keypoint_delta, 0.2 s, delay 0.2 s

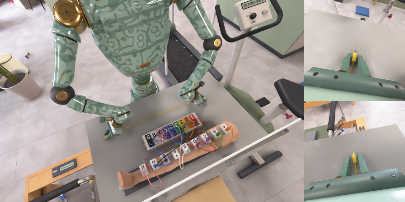R -341 807 287, -63 71 -32, -46 0 89, 23. L 270 807 519, 66 71 24, 35 0 -94, 23. Base. Camera 825, -7 84 54, 100 9 0

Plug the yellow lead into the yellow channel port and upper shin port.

R500500501489499520510499479 L500500500492500522508500479 B500500500
